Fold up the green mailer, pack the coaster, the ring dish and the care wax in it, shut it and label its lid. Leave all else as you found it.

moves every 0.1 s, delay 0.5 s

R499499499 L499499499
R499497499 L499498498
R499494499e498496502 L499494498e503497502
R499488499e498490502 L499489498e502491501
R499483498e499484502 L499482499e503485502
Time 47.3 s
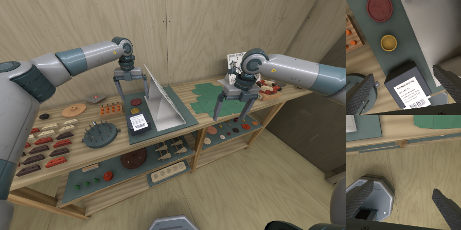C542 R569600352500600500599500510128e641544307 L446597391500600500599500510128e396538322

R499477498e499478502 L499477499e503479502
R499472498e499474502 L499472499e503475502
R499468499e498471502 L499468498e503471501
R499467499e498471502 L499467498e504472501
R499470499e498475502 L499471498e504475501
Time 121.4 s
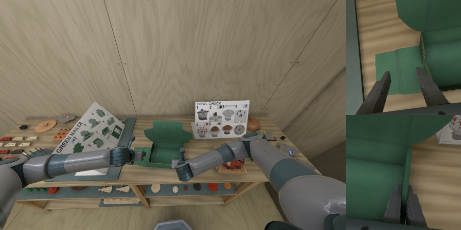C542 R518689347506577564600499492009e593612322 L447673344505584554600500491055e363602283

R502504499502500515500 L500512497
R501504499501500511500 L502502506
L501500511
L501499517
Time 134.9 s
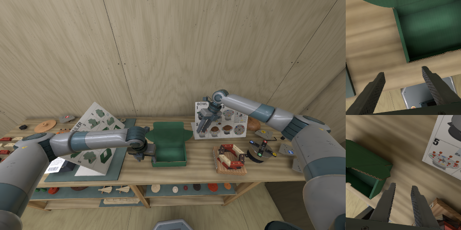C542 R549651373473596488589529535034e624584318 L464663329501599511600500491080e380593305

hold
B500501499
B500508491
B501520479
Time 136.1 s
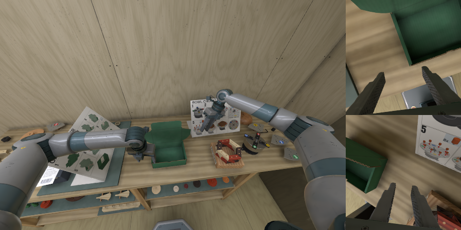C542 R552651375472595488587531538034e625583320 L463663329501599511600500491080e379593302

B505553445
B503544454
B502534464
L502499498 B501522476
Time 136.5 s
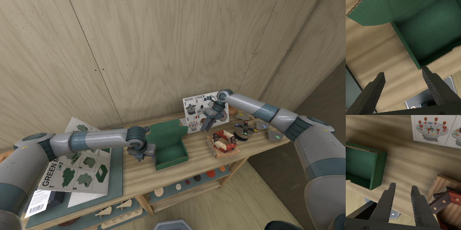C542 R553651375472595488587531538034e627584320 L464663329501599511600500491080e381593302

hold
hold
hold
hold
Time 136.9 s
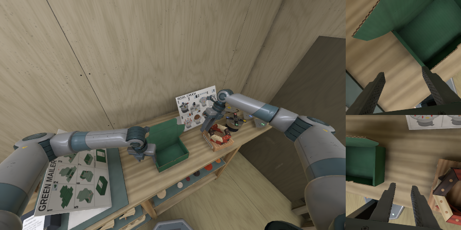C542 R554651375472595488587530538034e627584317 L464663329501599511600500491080e381593305

hold
hold
hold
hold
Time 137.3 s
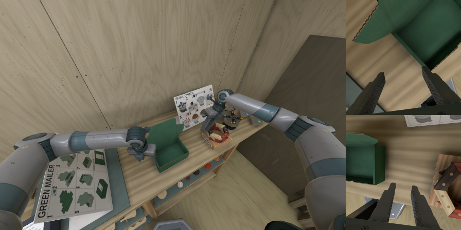C542 R553651375472595488587531538034e626583316 L464663329501599511600500491080e380593305

hold
hold
L479486496500502500532
L457474494501503500500
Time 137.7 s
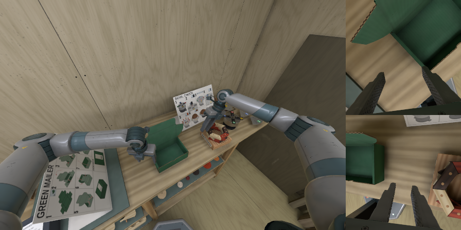C542 R553651375472595488587531538034e626583317 L464663329501599511600500491080e380593305

L441464492501504500500
L437462490501505500500
L438462490501505500500
L439462491501505500500e452462453
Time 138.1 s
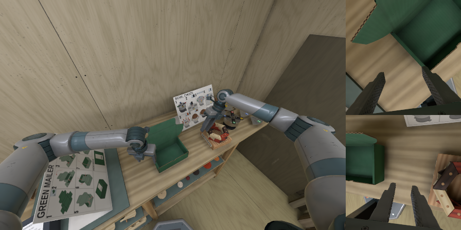C542 R553651375472595488587531538034e626583317 L464663328501599511600500491084e380593305

L440462491501505500500
L439462491501504501500
L439463491501504501500
L438463491501504501500
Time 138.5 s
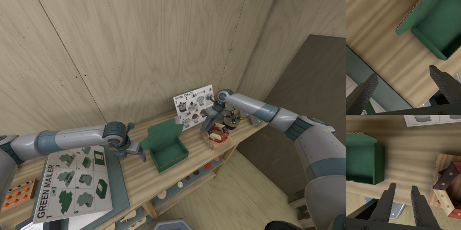C542 R553651375472595488587531538034e626583317 L442650326502599512599500485112e360581291

L438464491501505500500
L437464490501505500500
L437466490501505500500
L437468490501505500500
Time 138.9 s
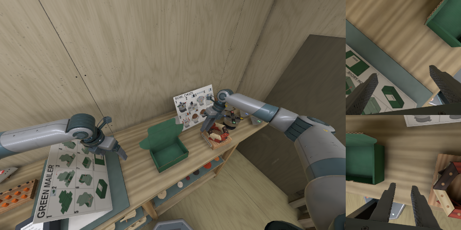C542 R553651375472595488587531538034e626583317 L423638323502599513598500480112e348571277

L436471489501505500500
L434474489501505501500
L433478488501505501500
L432484487501505500500
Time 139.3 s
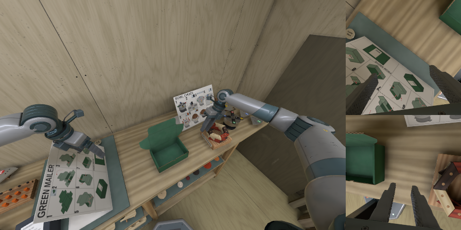C542 R554651375472595488587531538034e626583317 L401626321504599515597500474112e338562255

L431491487501505500500
L431498488501505500500
L432508490501505501500
L435518492501505501500
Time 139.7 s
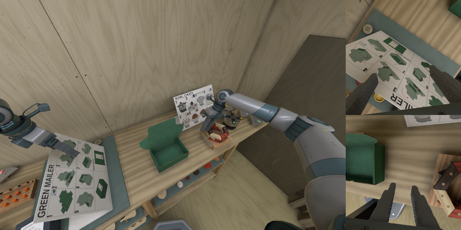C542 R554651375472595488587531538034e626584317 L378616318505599516595500468112e334556234

L443533496501505500500
L453546500502505500500
L464557505502505501500
L472563509501504501500
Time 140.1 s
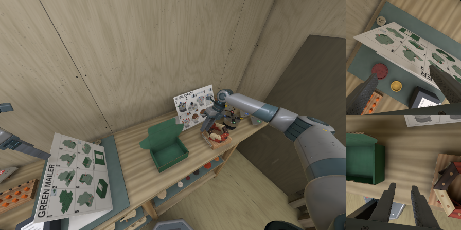C542 R554651375472595488587531538034e626584317 L354613314507598516593500462112e334553220

L480567512501504501500
L484569513501504500500
L488570514501504500500
L489566513501504500500e501520536
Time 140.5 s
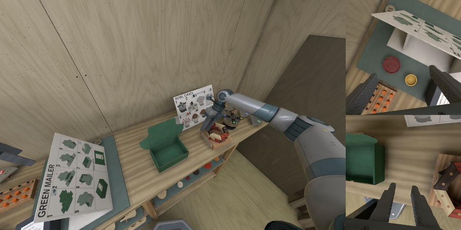C542 R554651375472595488587531538034e626584317 L333628313509598517590499456112e334553217

L494546509
hold
hold
L502499499
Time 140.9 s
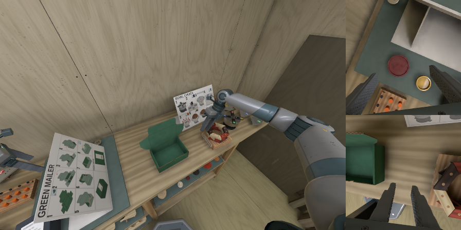C542 R554651375472595488587531538034e626584317 L325652318511598517587499451112e334559226

hold
hold
hold
L502499500
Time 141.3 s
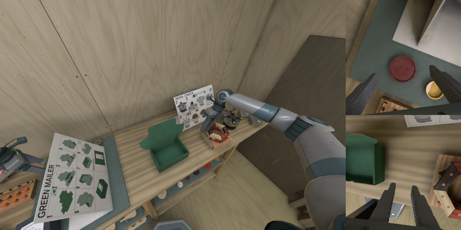C542 R554651375472595488587531538034e627583317 L324664320511598518586499449112e334562232

hold
hold
hold
hold
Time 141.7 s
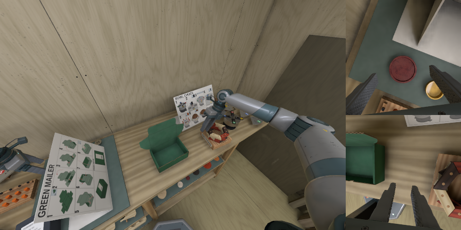C542 R554651375472595488587531538034e626584317 L323664320511598518586500449112e334562232

L500521501
L499542502
L499554502
L499550501
L499541500
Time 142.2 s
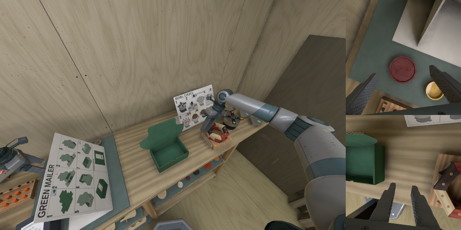C542 R554651375472595488587531538034e626584317 L324664320511598518586500449112e334562232

L500532499
L501519499
hold
L501501499
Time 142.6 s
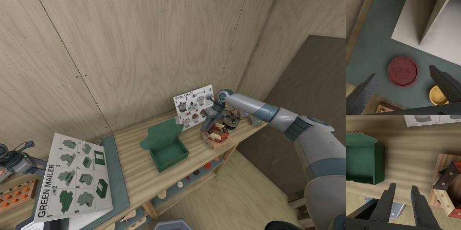C542 R554651375472595488587531538034e626584317 L323676321511598518586499449112e335567238

hold
hold
hold
hold
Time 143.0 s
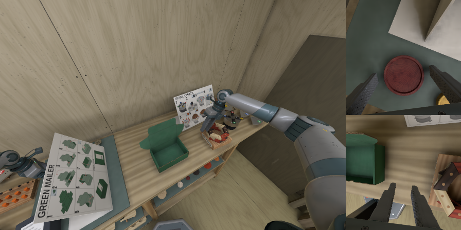C542 R554651375472595488587531538034e626584317 L323688321511598518586499449112e337573242

L501497499
hold
hold
L501498499
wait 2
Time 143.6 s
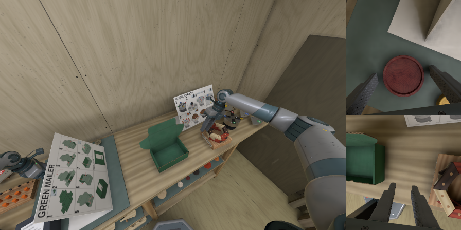C542 R554651375472595488587531538034e626584317 L323689321511598518586500449112e337573243

L501498499500500501467
hold
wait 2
L501491499
L501477499
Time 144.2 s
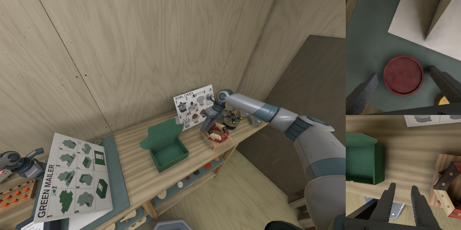C542 R554651375472595488587531538034e626584317 L323689321511598518586500449112e337573243

L501458498
L503441496500498499500
L506430493500496499500
L509425490500493499500
L512424488500492500500
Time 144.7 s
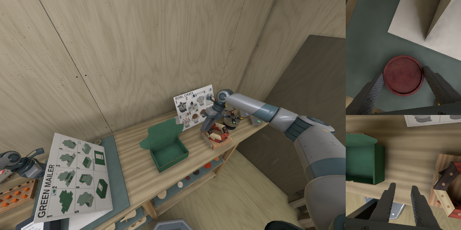C542 R554651375472595488587531538034e626584317 L323688321510598518586500449087e336571241

L514425487500491500500
L517426488500491500500
L520426489500491499500
L526428491500491499500
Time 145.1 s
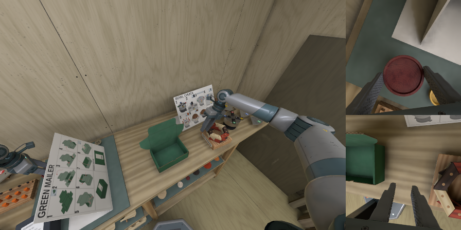C542 R554651375472595488587531538034e626584317 L323671320510598518587500451087e335565234

L533431493500491499500
L543439496499491499500e499498496
L553449500499490499500e498501505
L563462504500490499500e498503516
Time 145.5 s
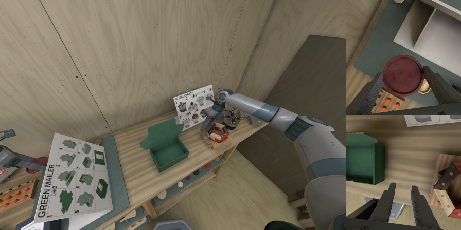C542 R554651375472595488587531538034e626584317 L328645316507598519592501461087e334556221

L570476508500490499500
L574488510500490499500
L576497512500491499500
L576504513500491499500e500507552
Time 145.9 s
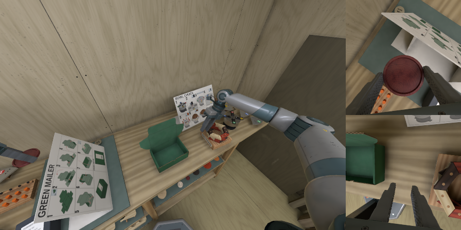C542 R554651375472595488587531538034e626584317 L338621314505598520596501471087e334552215

L576509514500492499500e503507560
L575512514500492499500e507509565
L574515514500492499500e513510572
L573517514500491499500e517513574
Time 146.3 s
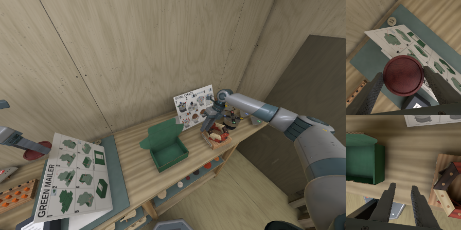C542 R554651376472595488587531538034e626584317 L360611316503598521599501484087e334553221

L572519514500491500500e523515578
L572521513500492500500e529516579
L572523511500492499500
L572523509500492499500
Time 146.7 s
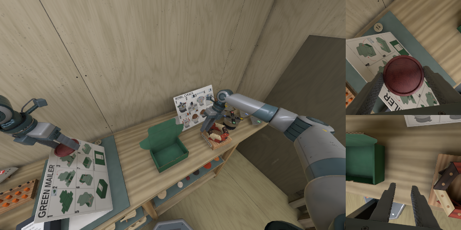C542 R554651375472595488587531538034e626584317 L386614321501598521600501494087e335556240

L572525506500491499500
L571526503501491500500
L570528500501491500500
L569529501501491499500e563529556
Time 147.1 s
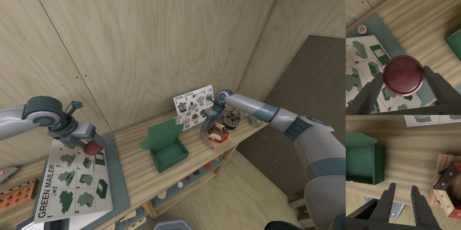C542 R554651375472595488587531538034e626584317 L411621326498598520600501505087e342561266

L568532503500491499500
L566533510500491499500
L564534516500491499500
L561535522501491499500
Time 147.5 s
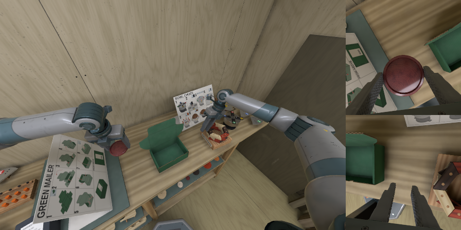C542 R553651375472595488587531538034e626583317 L436629329496598520599501516087e358568292

L559536527501491500500e562527523
L557536530501490500500e562523519
L556535534501490499500e561521515
L554535536501490499500e561520511
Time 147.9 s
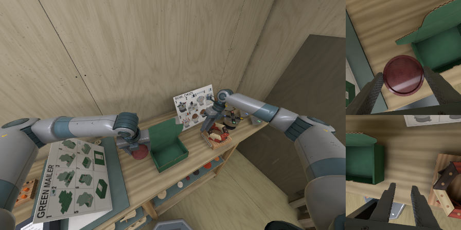C542 R553651375472595488587531538034e626583317 L460641331494598520596501527087e380579310

L553535538501491499500e562519508
L543528531501493499500e551513505
L525516518
L508505507
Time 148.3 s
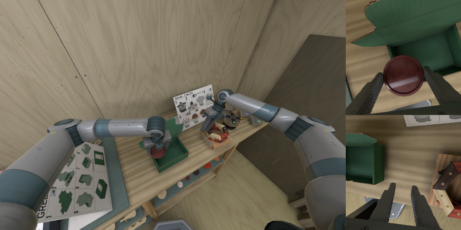C542 R553651375472595488587531538034e626583316 L481653340491598519593501538087e403589319

hold
hold
hold
hold
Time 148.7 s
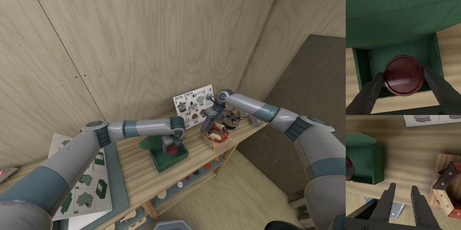C542 R553651375472595488587531538034e625583316 L500666352489598517588501548087e424596323

hold
L498500500
hold
hold
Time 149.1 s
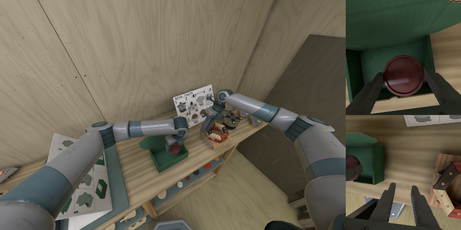C542 R553651375472595488587531538034e626584317 L503668354490598518587500549087e427596323

hold
hold
hold
L499514499
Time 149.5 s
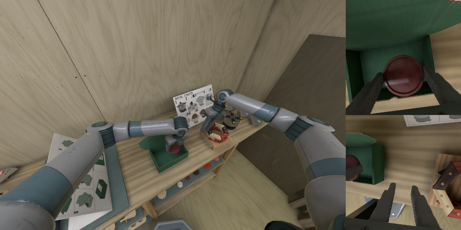C542 R553651375472595488587531538034e625584316 L503668354490598518587500549087e426596323

L499529499
L499540498
L499541499
L499536499501500500500e506516493
L499531498
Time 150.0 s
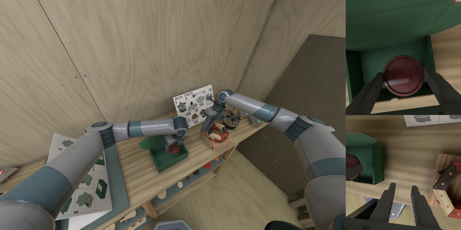C542 R553651375472595488587531538034e625584316 L502668354490598518587500549087e426597323

L500524499
L499520498
L499512499
L499505499
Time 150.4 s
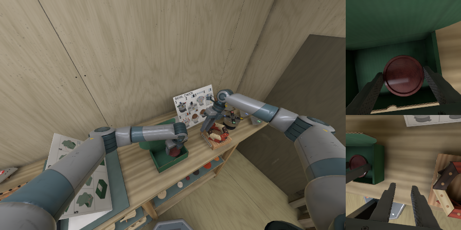C542 R553651375472595488587531538034e625584316 L502680354490598518587500549087e428603320

hold
hold
L499500499500500500510
L499500499500500500508
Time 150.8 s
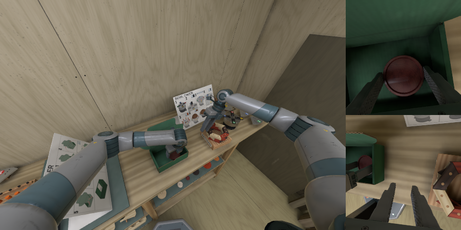C542 R553651375472595488587531538034e625583316 L502690354489598518587500549087e429608317

L499500499
hold
L499485498
L499460499
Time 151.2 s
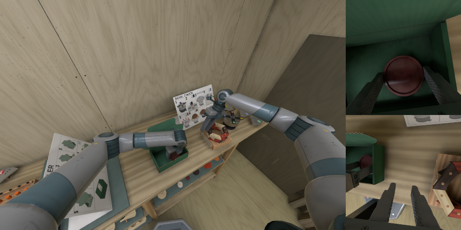C542 R553651375472595488587531538034e625583317 L502691355490598518587500549088e429608318

L497437499e491469515
L495427497e488462517
L484430490
L468439482
L454448476
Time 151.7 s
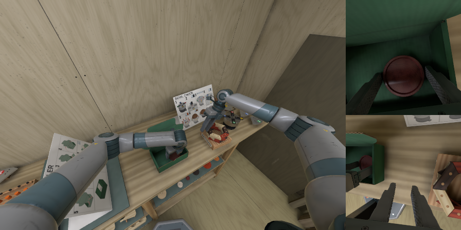C542 R553651375472595488587531538034e625583316 L502689354489598518587500549095e428606318

L444455471
L439460470e440480488
L436464470e437471486
L435466471e437461484
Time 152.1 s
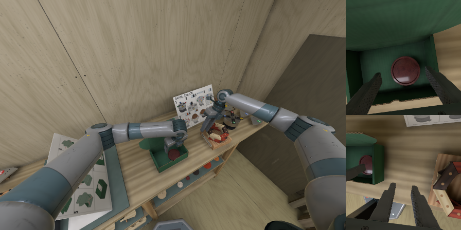C542 R553651375472595488587531538034e625583316 L500668353490598519587500549095e424597322

L434468471e436462478
L432470473e435468470
L430471476
L429472480
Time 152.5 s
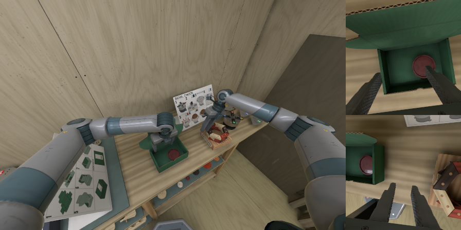C542 R553651375472595488587531538034e626583316 L484651345490598519587499549095e406589321

L428473483
L427474486
L427475487
L427475487
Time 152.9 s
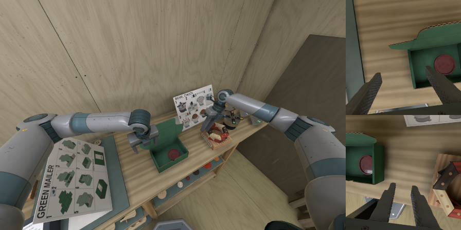C542 R553651375472595488587531538034e626584316 L461640336490598519587499549095e383577313

L428476485e453477430
L429476482e460478428
L429477479e465481424
L430479476e472485424
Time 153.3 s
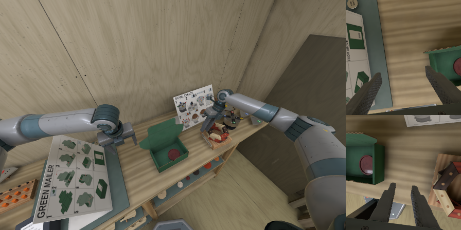C542 R553651375472595488587531538034e626583317 L433629329490598519587500549095e356567290

L430481474e478488423
L431483472
L431485470
L431489468
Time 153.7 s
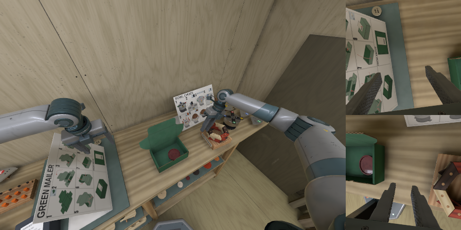C542 R553651375472595488587531538034e626583317 L411622325490598519587500549095e344561271

L431493467
L432499467
L433506467
L438519468
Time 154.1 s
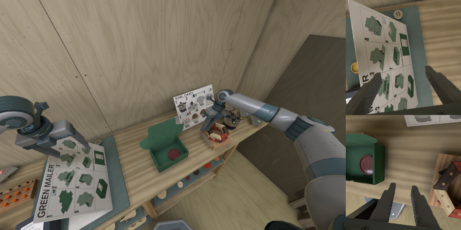C542 R554651375472595488587531538034e626583317 L387615317490598519587500549095e335556243

L444534472
L454548477e506496476
L464560483e502501489
L474567488
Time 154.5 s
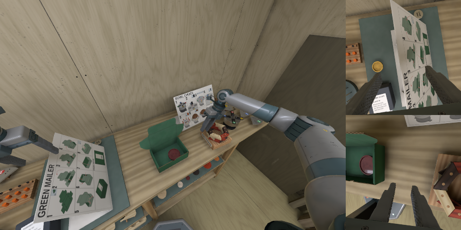C542 R554651375472595488587531538034e626584317 L362613307490598519587499549095e334552216

L482571492
L487574494
L491574496
L494560497
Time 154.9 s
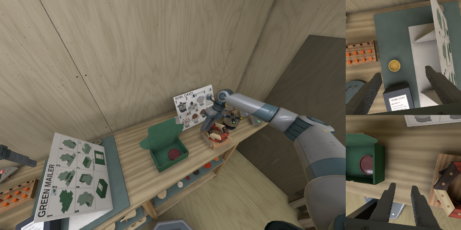C542 R554651376472595488587531538034e626584318 L342623297490598518587499549095e337549201

L497536498
L500513499
hold
hold
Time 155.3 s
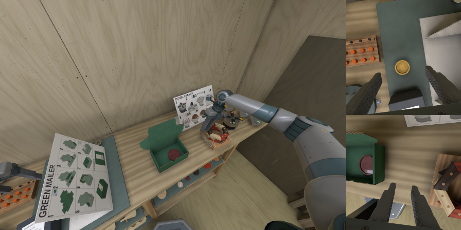C542 R554652376472595488587531538034e626584317 L333652294490598518587500549095e336552205

hold
hold
hold
L502498500
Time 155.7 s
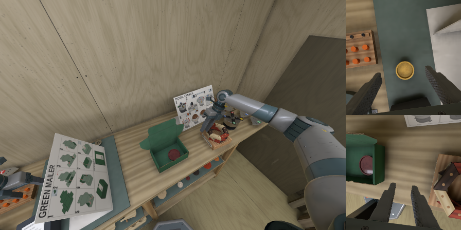C542 R554652375472595488587531538034e626584317 L331665293490598518587500549095e335553208

hold
hold
hold
L501521498500500500487
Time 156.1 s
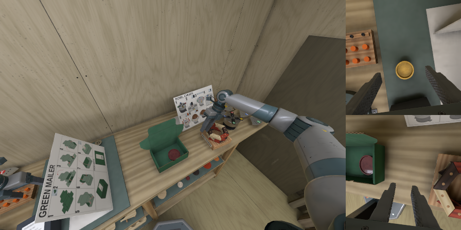C542 R554652376472595488587531538034e626584317 L332665293490598518587500549095e335553208

L502543498
L502555498
L501550498
L501541498
